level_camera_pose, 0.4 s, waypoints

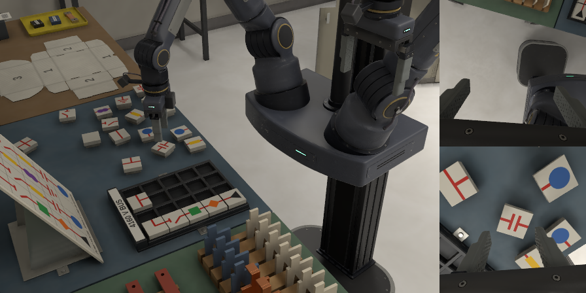R -186 773 1187, 0 100 -1, 14 1 99, 57. L 261 456 861, 0 100 0, -60 0 80, 110. Base. Camera 850, -2 57 82, 100 4 0
R453693547500600499514501599057 L565614465500600500440500580110 B500500500

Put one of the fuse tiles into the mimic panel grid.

R433695582500600500547500588057
